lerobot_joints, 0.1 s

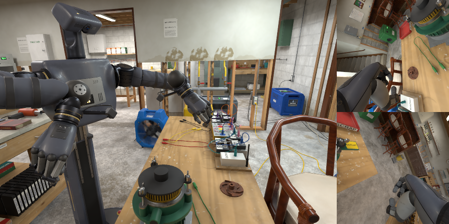R joints 106 54 -107 135 69 -114 111, 396 -291 252, -22 -26 -94, 75 -66 0, 7, tips 18 31 107, 18 64 108, 7 43 74, -10 40 66, -21 39 60. L joints 69 53 -66 123 44 -84 27, 537 220 252, 20 37 -91, -88 48 0, 8, tips 17 -31 106, 18 -64 108, 7 -43 74, -10 -41 66, -22 -39 60. Torso joints 737. Base. Camera 849 -432 532, -57 77 -30, 81 59 -3
{"right_j1.pos": 106.3, "right_j2.pos": 53.5, "right_j3.pos": -107.5, "right_j4.pos": 134.6, "right_j5.pos": 69.4, "right_j6.pos": -113.9, "right_j7.pos": 110.6, "right_grip.pos": 8, "right_thumb_x.pos": 17.8, "right_thumb_y.pos": 31.1, "right_thumb_z.pos": 106.5, "right_index_x.pos": 17.7, "right_index_y.pos": 63.5, "right_index_z.pos": 107.7, "right_middle_x.pos": 6.6, "right_middle_y.pos": 43.2, "right_middle_z.pos": 74.4, "right_ring_x.pos": -9.8, "right_ring_y.pos": 40.1, "right_ring_z.pos": 65.9, "right_little_x.pos": -21.3, "right_little_y.pos": 38.8, "right_little_z.pos": 59.8, "left_j1.pos": 69.4, "left_j2.pos": 53.3, "left_j3.pos": -66.0, "left_j4.pos": 122.5, "left_j5.pos": 44.1, "left_j6.pos": -83.7, "left_j7.pos": 26.8, "left_grip.pos": 8, "left_thumb_x.pos": 17.1, "left_thumb_y.pos": -30.6, "left_thumb_z.pos": 106.0, "left_index_x.pos": 17.8, "left_index_y.pos": -63.9, "left_index_z.pos": 107.6, "left_middle_x.pos": 6.7, "left_middle_y.pos": -43.1, "left_middle_z.pos": 74.0, "left_ring_x.pos": -10.0, "left_ring_y.pos": -40.6, "left_ring_z.pos": 66.3, "left_little_x.pos": -21.6, "left_little_y.pos": -38.7, "left_little_z.pos": 59.7, "t1.pos": 737.5, "forward.pos": 0.0, "left.pos": 0.0, "turn_left.pos": 0.0}

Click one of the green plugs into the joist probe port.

{"right_j1.pos": 106.3, "right_j2.pos": 53.4, "right_j3.pos": -107.4, "right_j4.pos": 134.6, "right_j5.pos": 69.4, "right_j6.pos": -114.0, "right_j7.pos": 110.7, "right_grip.pos": 8, "right_thumb_x.pos": 17.8, "right_thumb_y.pos": 30.3, "right_thumb_z.pos": 106.5, "right_index_x.pos": 17.4, "right_index_y.pos": 63.8, "right_index_z.pos": 107.7, "right_middle_x.pos": 6.6, "right_middle_y.pos": 43.3, "right_middle_z.pos": 74.6, "right_ring_x.pos": -9.8, "right_ring_y.pos": 40.0, "right_ring_z.pos": 65.7, "right_little_x.pos": -20.6, "right_little_y.pos": 38.9, "right_little_z.pos": 59.2, "left_j1.pos": 69.0, "left_j2.pos": 55.1, "left_j3.pos": -64.8, "left_j4.pos": 121.9, "left_j5.pos": 48.8, "left_j6.pos": -78.7, "left_j7.pos": 21.3, "left_grip.pos": 12, "left_thumb_x.pos": 17.1, "left_thumb_y.pos": -28.1, "left_thumb_z.pos": 106.0, "left_index_x.pos": 16.9, "left_index_y.pos": -65.5, "left_index_z.pos": 107.6, "left_middle_x.pos": 6.6, "left_middle_y.pos": -43.1, "left_middle_z.pos": 74.1, "left_ring_x.pos": -10.1, "left_ring_y.pos": -40.7, "left_ring_z.pos": 66.4, "left_little_x.pos": -21.4, "left_little_y.pos": -38.7, "left_little_z.pos": 59.7, "t1.pos": 737.5, "forward.pos": 0.0, "left.pos": 0.0, "turn_left.pos": 0.0}
